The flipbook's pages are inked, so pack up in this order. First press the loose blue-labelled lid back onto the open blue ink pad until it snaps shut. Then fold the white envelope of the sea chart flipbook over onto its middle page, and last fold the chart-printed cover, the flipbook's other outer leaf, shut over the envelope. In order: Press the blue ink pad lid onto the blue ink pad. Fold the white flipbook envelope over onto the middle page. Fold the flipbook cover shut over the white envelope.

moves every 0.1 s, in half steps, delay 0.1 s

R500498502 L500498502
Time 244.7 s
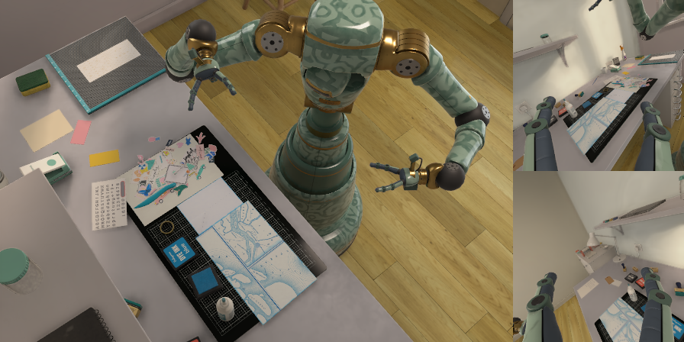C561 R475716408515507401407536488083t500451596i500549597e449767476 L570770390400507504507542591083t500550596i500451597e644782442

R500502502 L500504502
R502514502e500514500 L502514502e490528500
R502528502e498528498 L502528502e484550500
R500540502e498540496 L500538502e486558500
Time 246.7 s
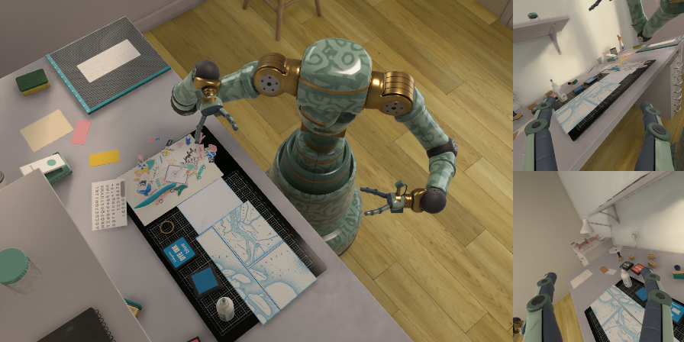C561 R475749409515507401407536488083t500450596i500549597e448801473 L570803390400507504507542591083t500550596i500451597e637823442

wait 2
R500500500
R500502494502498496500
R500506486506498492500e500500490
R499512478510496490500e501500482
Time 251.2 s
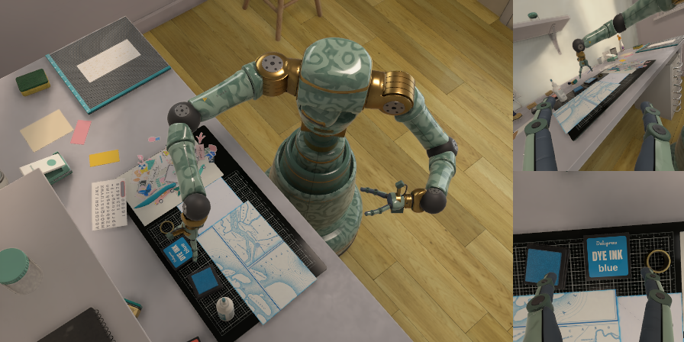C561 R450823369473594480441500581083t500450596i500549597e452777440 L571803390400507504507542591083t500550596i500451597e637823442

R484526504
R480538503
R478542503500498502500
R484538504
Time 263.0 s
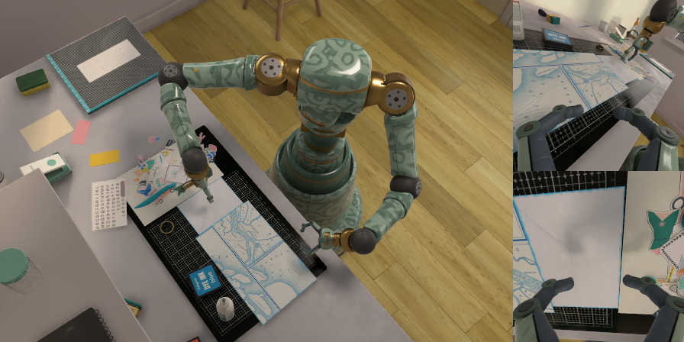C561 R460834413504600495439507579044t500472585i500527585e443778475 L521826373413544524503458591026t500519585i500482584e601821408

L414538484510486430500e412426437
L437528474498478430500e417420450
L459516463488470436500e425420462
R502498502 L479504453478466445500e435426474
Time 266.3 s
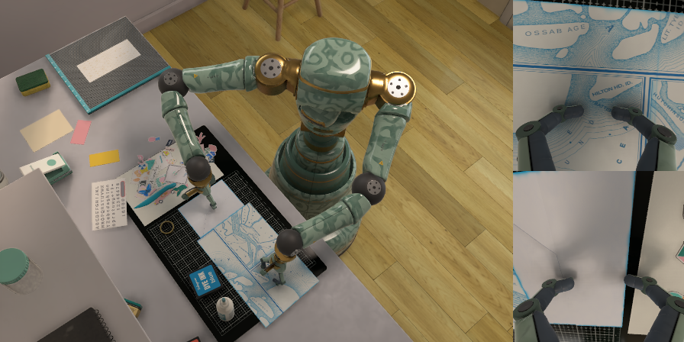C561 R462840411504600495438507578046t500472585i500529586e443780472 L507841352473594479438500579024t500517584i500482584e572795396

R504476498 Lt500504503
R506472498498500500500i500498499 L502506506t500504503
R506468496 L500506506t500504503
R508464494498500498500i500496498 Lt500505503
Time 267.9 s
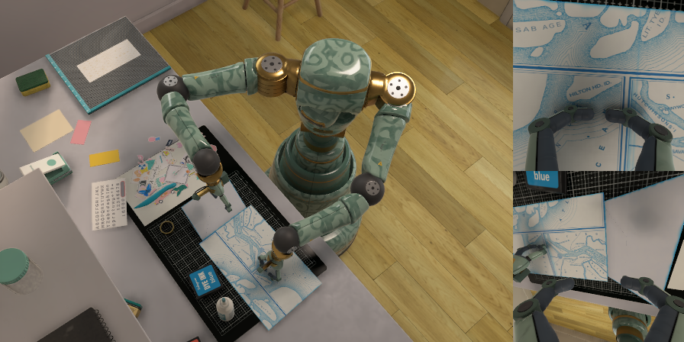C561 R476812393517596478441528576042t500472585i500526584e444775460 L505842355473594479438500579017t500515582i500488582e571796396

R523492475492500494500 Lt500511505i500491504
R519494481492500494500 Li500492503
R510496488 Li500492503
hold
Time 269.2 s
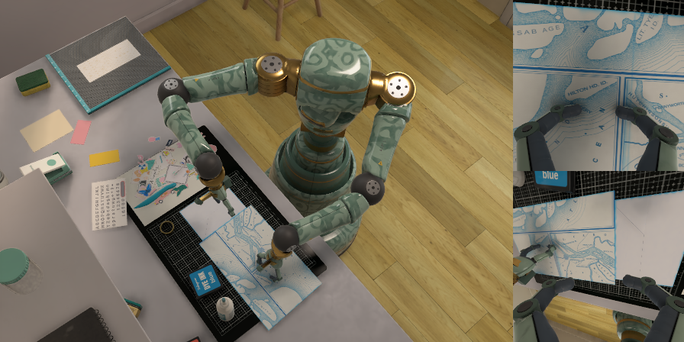C561 R475818394516596479440527576044t500472585i500527585e444776462 L505841355472594479438499579030t500521585i500480585e571795396

R452556559518498515500 Li500499502
R452556559516498514500 Lt500500502
R461552551514500512500
R469546539512500508500 Lt500499502i500500502
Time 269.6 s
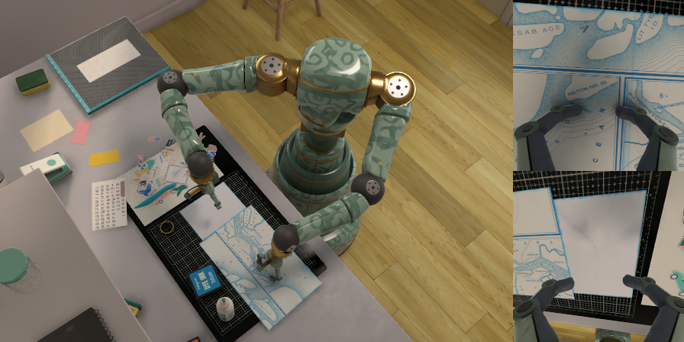C561 R464830407507599491438511577044t500472585i500527585e443778470 L505841355472594479438500579030t500521585i500480585e571795396

R479542527
R489536518502500502500 Lt500498501
R496520508 Li500501501
Lt500498501
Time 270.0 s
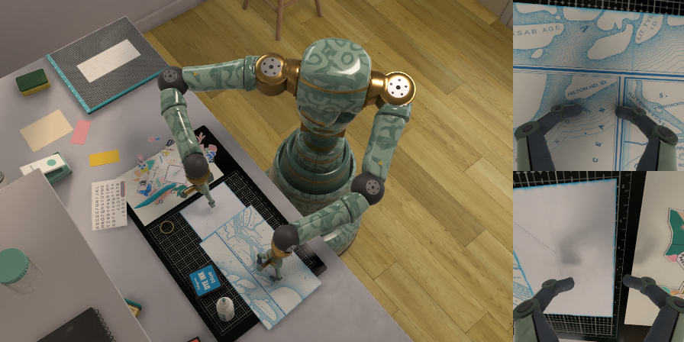C561 R461838411505600495437507578044t500472585i500527585e443779472 L505841355472594479438500579029t500520585i500480585e571795396

Lt500498501
hold
Li500501502
Lt500499501
Li500502501
R506506500
R510514500 Li500502501
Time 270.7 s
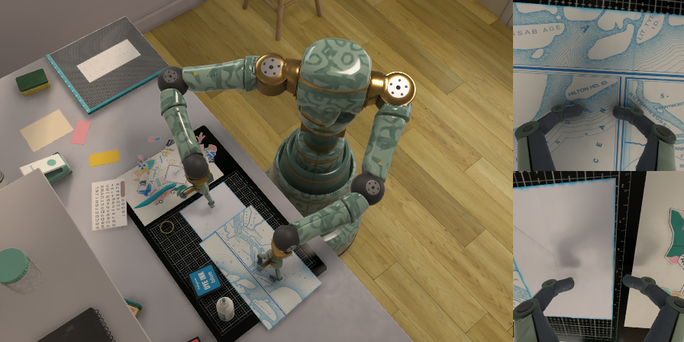C561 R461838411505600494438507578044t500472585i500527585e443779472 L505841355473594479438500579026t500518585i500481585e571795396

R508514500 Lt500501500
R504510500
R504506496
R508502494 Lt500501501
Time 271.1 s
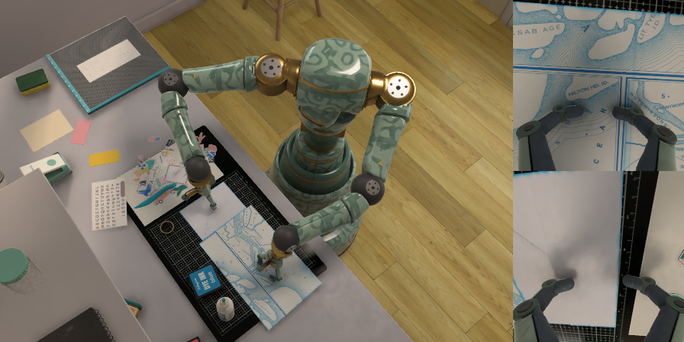C561 R462841411505600495438507578044t500472585i500527585e443780471 L505841355473594479438500579025t500518584i500482584e571795396

R508502494
R508500494
R508496496 Li500500502
R506492496 L502504504
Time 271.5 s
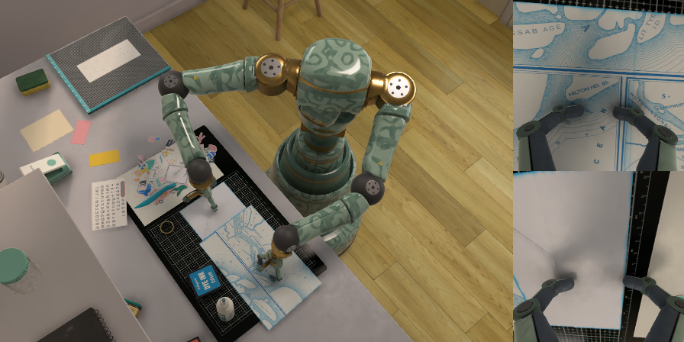C561 R463841409504600495438507578044t500472585i500528585e443780469 L505841355473594479438500579025t500518584i500482584e571795396

R506486498
R506482498 L502504506t500502501
R506476498 Li500500503
R506472496
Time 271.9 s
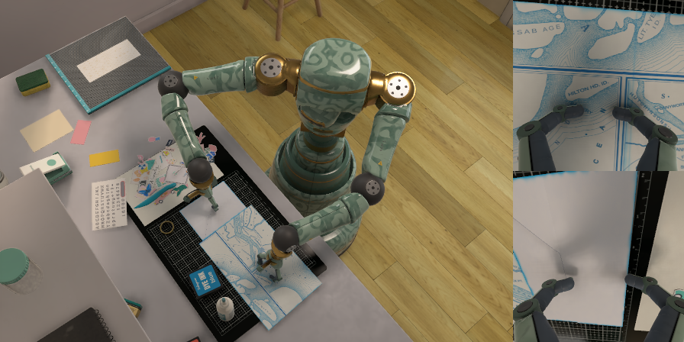C561 R463838409505600495438507578046t500472585i500529586e443780470 L505841355473594479438500579025t500518584i500482584e572796396

R506470494498500500500i500497499 L502504504i500498503
R508470494i500497498 Lt500501502
R506480498
Li500496503
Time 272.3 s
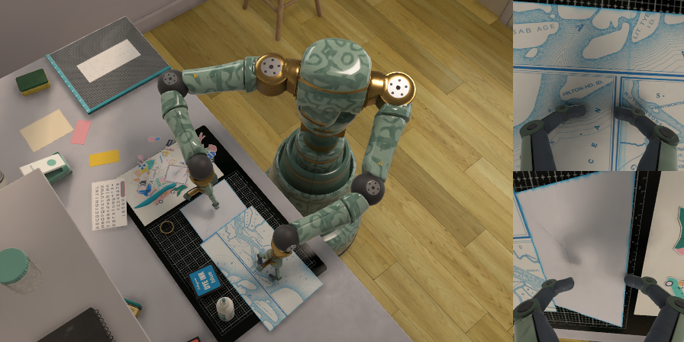C561 R464832408505600494438508578045t500472585i500528585e443779469 L505841355473594479438500579024t500518584i500484584e571796396

hold
Lt500502502i500496503
Li500495503
Lt500503502
hold
R502500500 Li500495503
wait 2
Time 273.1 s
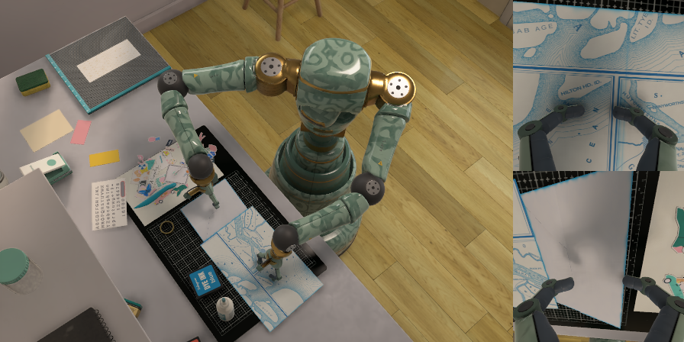C561 R464832407505600494438508578044t500472585i500527584e443779469 L505841355473594479438500579025t500518584i500482584e571796396

Li500494503
Ri500499500
R504492498498500498500i500500501
R508478494 L502504504t500504502
R512468488496500498500i500499500 Li500494503
R514462484496500496500 Li500494503
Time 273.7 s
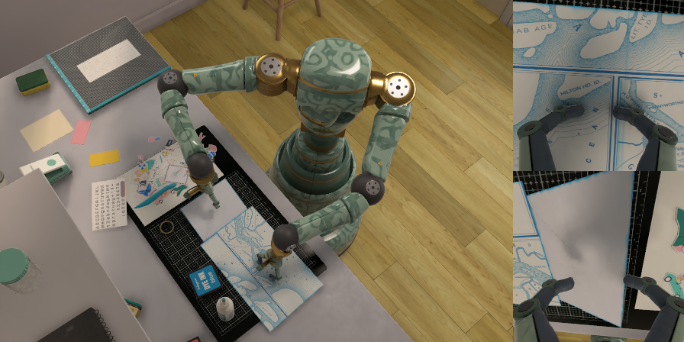C561 R465829406506600493438509578045t500472585i500528585e443778469 L505841355473594479438500579026t500519584i500482585e571796396

R519460483494500496500 L500506504
R523460479494500496500e501486482
R525464475494500494500i500497499
R525466471492500494500
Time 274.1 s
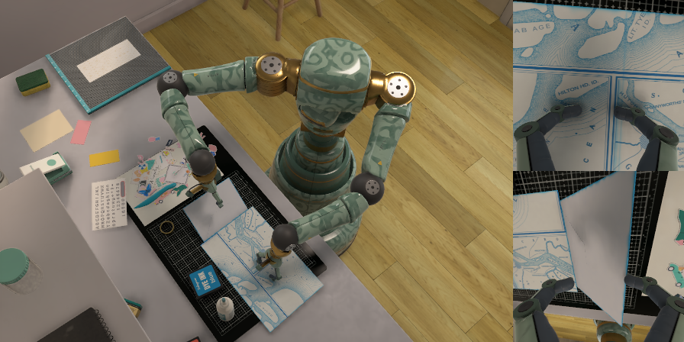C561 R468822403509599489438514577045t500472585i500528585e443776467 L504841356473594479438500579028t500519584i500480585e571796396

R527470469490500494500i500498499 L502506504i500497503
R529474469490500494500 Lt500502501i500498503
R529478469492500492500 L502506504i500499503
R529482467492500492500 Lt500501501
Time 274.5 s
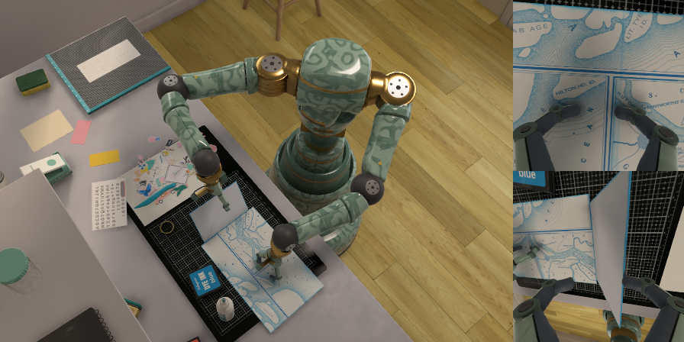C561 R475814395514597482439522576042t500472585i500526583e444775460 L504841356473594479438500579030t500520584i500479585e571796396

R529486469492500494500 Li500500503
R527490471490500494500i500501502 Lt500500501
R523494475490500494500i500502502
R519496481492500494500 Li500501503
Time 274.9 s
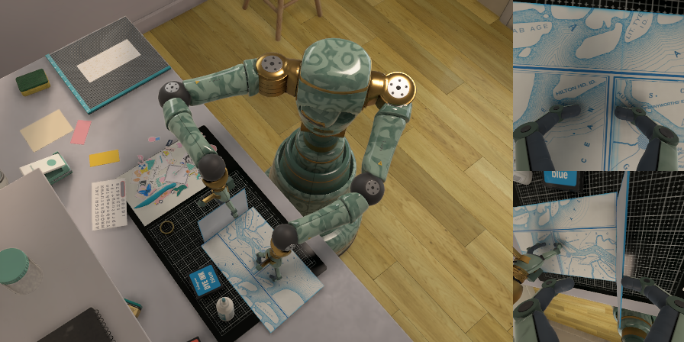C561 R480812388518596477440529574042t500472585i500525583e445775456 L504841356473594479438500579030t500520585i500479585e571795396

R512496488i500503502 Lt500499500
R506498496498500498500i500504502 Li500502503
hold
Lt500499499i500503503
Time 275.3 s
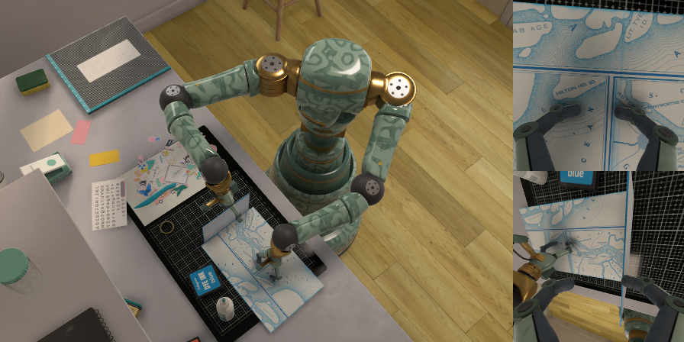C561 R482811385521594474441534573043t500472585i500526584e446775453 L504841356473594479438500579029t500519584i500479585e571795396

Ri500504502
R502498500 L500500506i500503503
R504496500502500502500 L500490506t500500501i500503503
R502494502504502508500t500506500i500496501 L502480504e500484494
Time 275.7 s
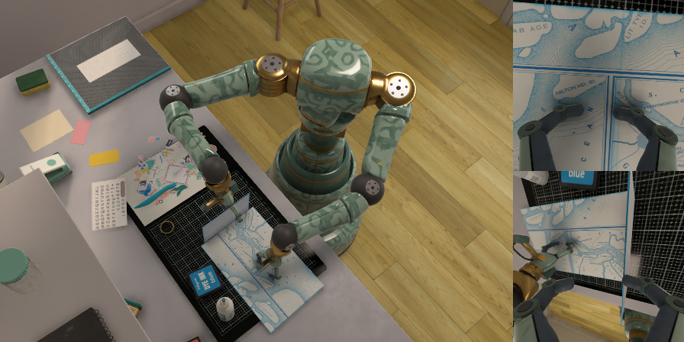C561 R482811385521594474441533573044t500472585i500527585e446775453 L504841356473594479438500579025t500518584i500482587e571795396

R498496506506504516500i500496500 L504472502i500500499
R496508512505504520500i500491499 L510472498
R494528514507502522500i500494499 L520478493502500504500i500499498
R494538512509502524500 L528484487504498508500
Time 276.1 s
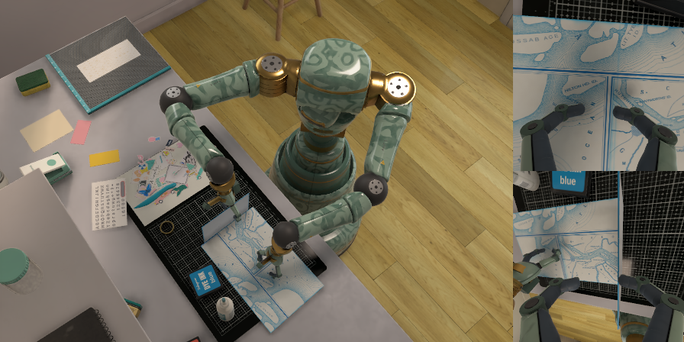C561 R481812386509597477439523576033t500478585i500522585e447774452 L505836355472594479438499579025t500519585i500482586e573792395

R496534510511502526500t500499500i500499500 L537490481506498510500i500499499
R500522504513502528500t500503498i500491496 L541494477506500510500
R508512494513500528500t500503500i500499500 L541496477506500510500
R514508486513500528500t500506498i500490496 L541498477508498510500
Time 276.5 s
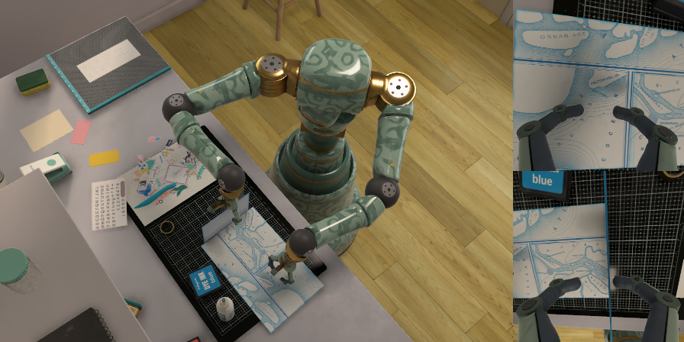C561 R480819387486598488437501578024t500480584i500515583e450775444 L514834350465592483438490578026t500519585i500481585e582793393

R521506479513500526500t500501501i500503502 L543498477506498510500
R525510475515500522500i500504501 L543496479506500510500
R527516473515500520500 L541496479506500510500
R527522473514498516500t500499500 L541498477506500510500
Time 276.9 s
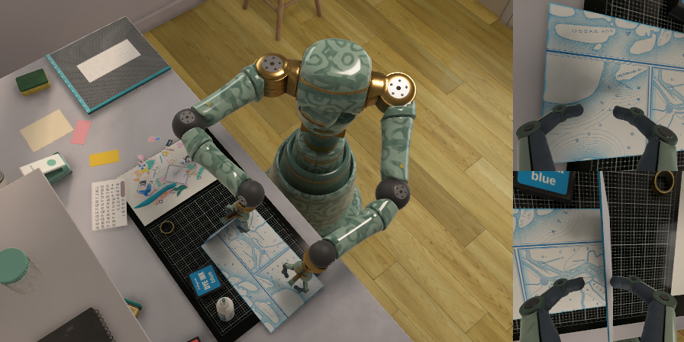C561 R484821382470595498439483577024t500482585i500517584e456775434 L522834345459590487439483577026t500519585i500481585e587794392

R527528471512498510500 L543498477506498510500
R523534475510500508500 L541496479506498510500
R521538479510500508500 L537498481506500510500
R514538484508500508500 L526498489504500506500
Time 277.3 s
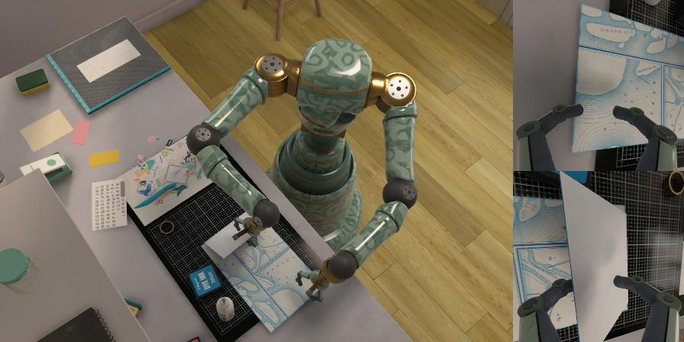C561 R489829376461592507440469574027t500481584i500519584e468779422 L531834339451587491440473575026t500519585i500481585e592795392

R510536490506500506500 L512498496
R504528498
R500514502502500502500
R502508502502500502500
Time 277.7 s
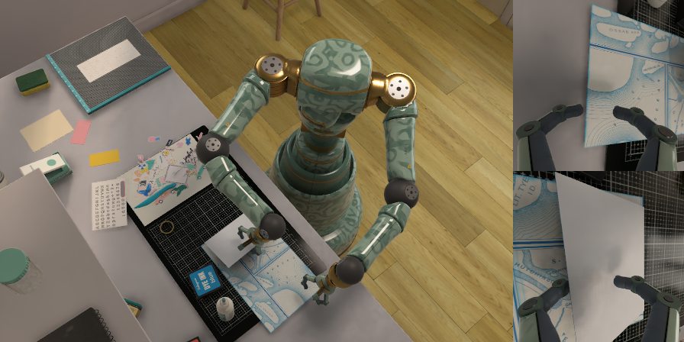C561 R490836374458590510441465573027t500481584i500519584e471782419 L532834338450586492440472575026t500519585i500481585e592795392

R506512496
R510512492
R512508490
R512504488
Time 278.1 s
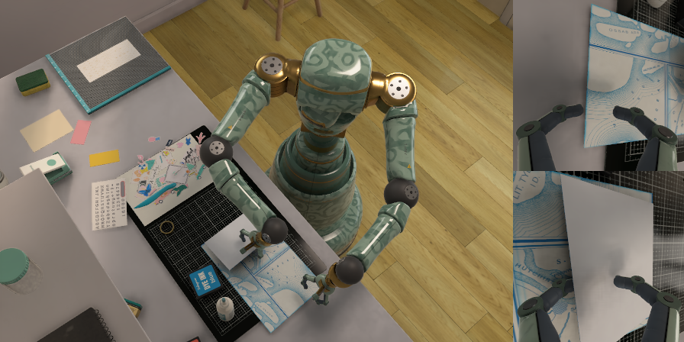C561 R492838372458590511442464573027t500481584i500519584e474784418 L532834338450586492440472575026t500519585i500481585e592795392

R512502486498500498500
R512498486496500496500
R512494488494500496500
R508484494494500496500t500491500i500509500
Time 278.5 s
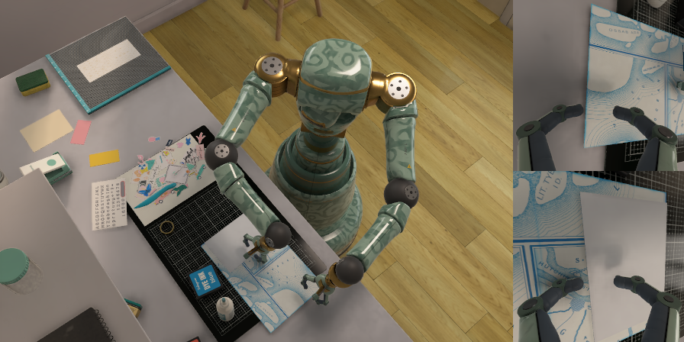C561 R495838369460591508441467574027t500481584i500519584e477784416 L532834338450586492440472575026t500519585i500481585e592795392

R504470504496498498500
R500468514496490496500t500493500
R497482522492480494500i500503500
R495494528488472492500
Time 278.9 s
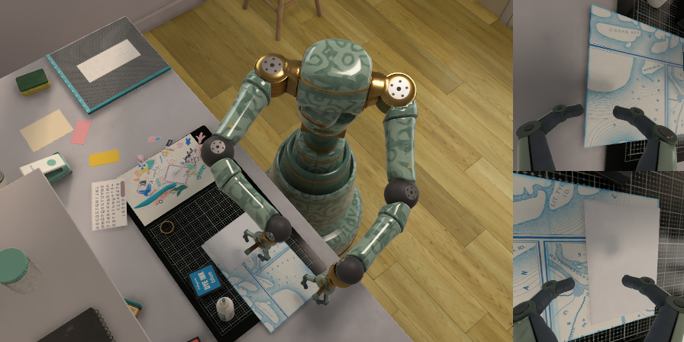C561 R495833371463593501434473570044t500472584i500527585e472781419 L532834338450586492440472575026t500519585i500481585e592795392

R495502532488470492500
R497504532488470492500
R497504532488470490500 L502498504
R495504534488470490500
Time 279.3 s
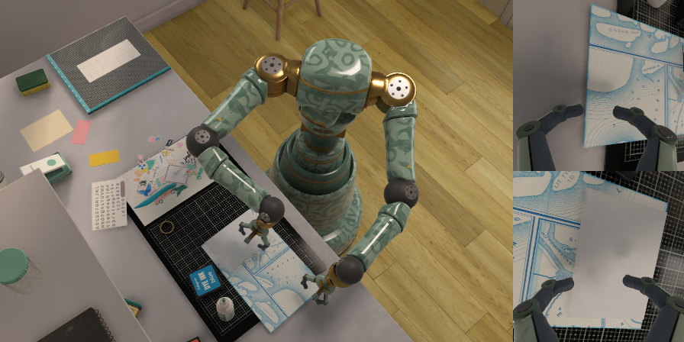C561 R494834377471595485418484554044t500472584i500527585e462781427 L532834338450586492440472575026t500519585i500481585e592795392

R495504534488470492500e463494541
R497504534488470492500
R497504532488470490500
R497504532488470492500
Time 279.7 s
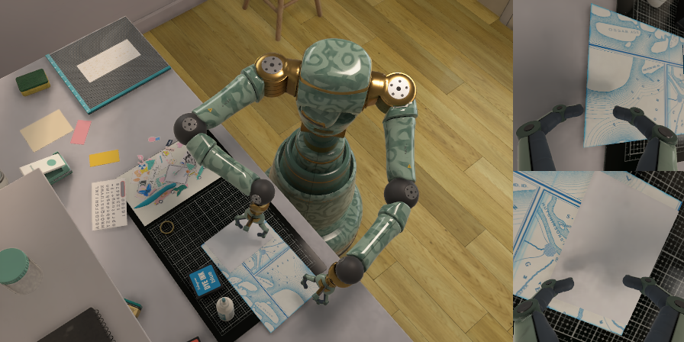C561 R493835384483594471406494535044t500472584i500527585e454781437 L532834338450586492440472575026t500519585i500481585e592795392

R497502530488472492500
R499502522492480494500
R500500510
hold
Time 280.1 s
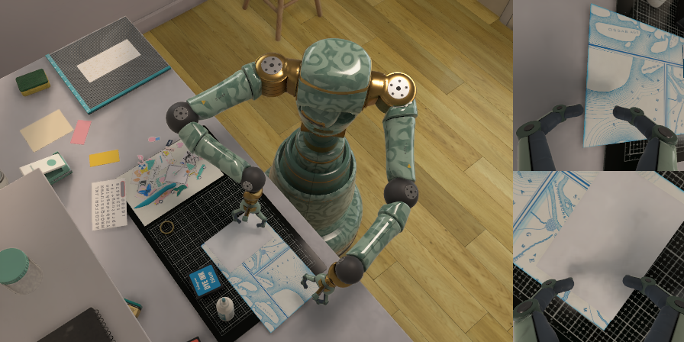C561 R493836388492593463402500521044t500472584i500527585e450781444 L532834338450586492440473575026t500519585i500481585e592795392

R502498500500500500500
hold
R502498502
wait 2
R500506500 L504510504
R498514498 L504522504500498500500
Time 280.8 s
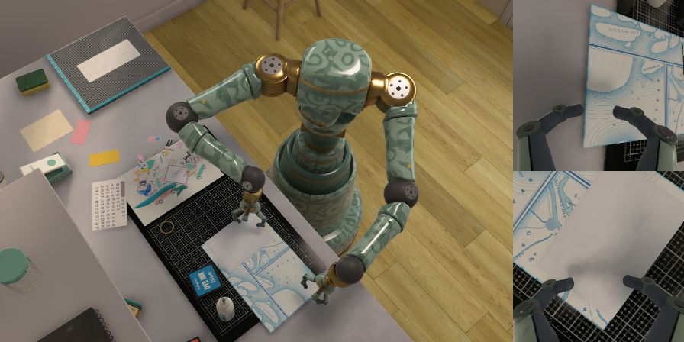C561 R493836388492593463402500521044t500472584i500527585e450781444 L532834338450586492440473575026t500519585i500481585e592795392

R498518498 L504526502
R500518502 L502526502
R502514502 L502520504
R502512502 L500514506
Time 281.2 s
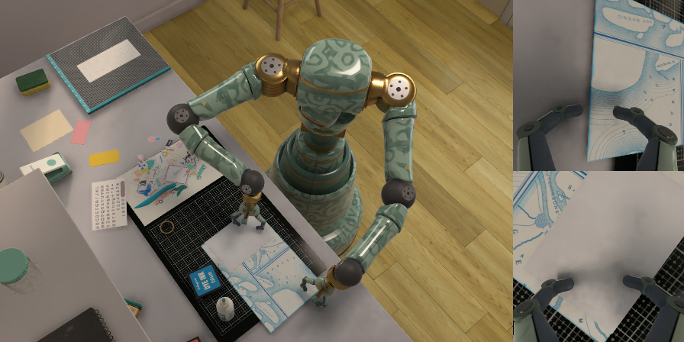C561 R492841388492593463402500521044t500472584i500527585e451783444 L533840338450586492439472575026t500519585i500481585e591798393

L498508508
R502506502 L496502510
Ri500501501 L496500512
R502504500 L496500510
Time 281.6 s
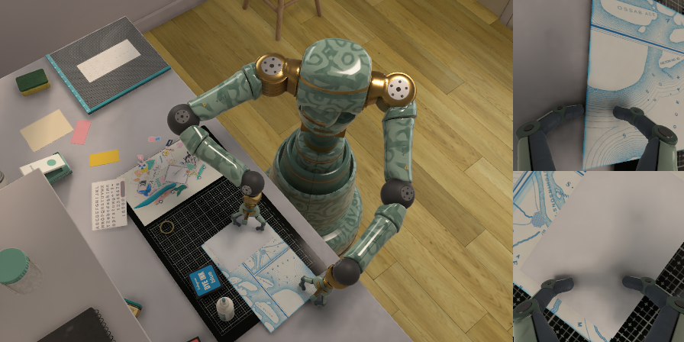C561 R492841388492593463402500521043t500472584i500526584e451783444 L532842340450586492439473575026t500519585i500482584e591799394

R504504500i500502502 L496494508
R504504500 L498488506
R504504500t500500501 L500482502502500502500
R504504498 L502476502i500501500
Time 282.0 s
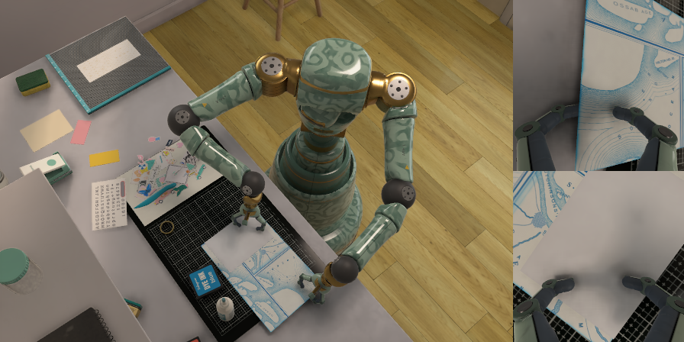C561 R493841387492593463402500521043t500473584i500526584e451784443 L531840340450586492439472574027t500518585i500481585e592799393

Ri500503503 L500468504502500504500e506482494
R504504498 L500462506504500504500
Rt500499502 L496456510506500504500
R504506500i500503503 L494450512506500506500
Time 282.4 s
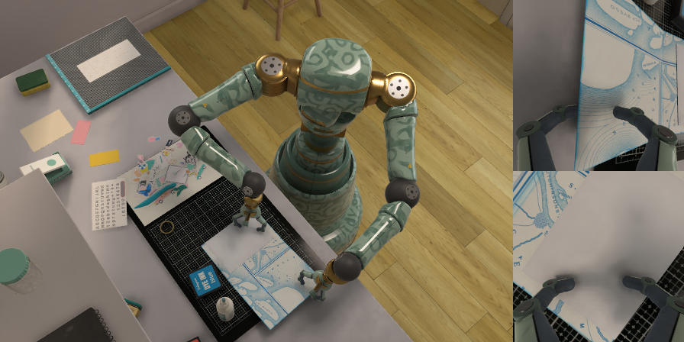C561 R493841387492593463402500521043t500473584i500527584e451784443 L530832341448585495440468574026t500519585i500481585e594795392

R504506500 L492448516508500506500
R504506498t500498501i500503503 L487448518508500506500
Rt500497501 L483446522506500506500
R504506498 L479448527504500504500
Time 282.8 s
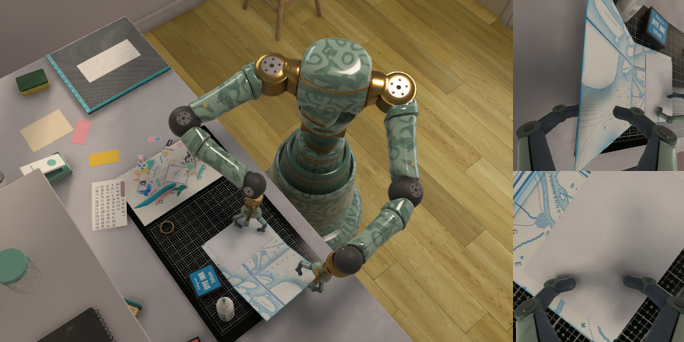C561 R494841386492593463402499521043t500473584i500527584e452784442 L527820345444583499442461572026t500519585i500481585e595792391

Rt500497501i500503503 L477452533504500502500
R502506498 L475456535
L473462537502500502500
L471470539
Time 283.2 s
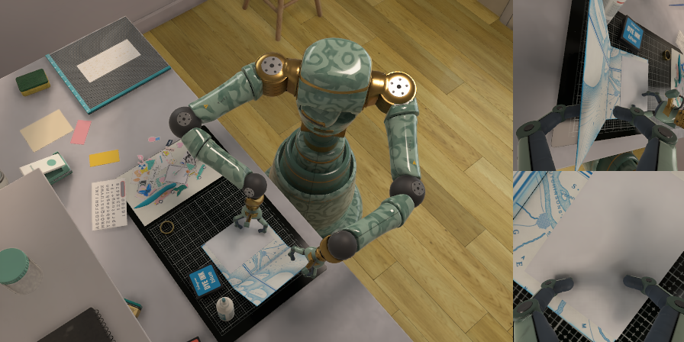C561 R494841386492593463402499521045t500472584i500527584e452784442 L521811353443582501442459571026t500519585i500481585e594789391

R502506502 L471480539498500500500
Rt500499501 L471486537496500498500
L471486539496500496500
L471484539494500496500e486488498
